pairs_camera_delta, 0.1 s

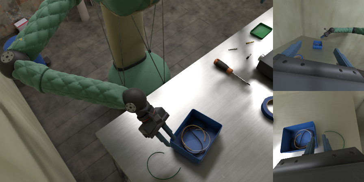R 124 182 954, 63 72 29, -60 69 -41, 25. L 560 -345 1014, -61 72 -34, -77 -42 49, 110. Camera 1869, -8 -56 -83

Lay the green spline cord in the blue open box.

R: position x=-27 y=+17 z=+21 rotation rx=-2.0 ry=-2.4 rz=-7.2 grip=+3 | L: position x=-1 y=+0 z=+0
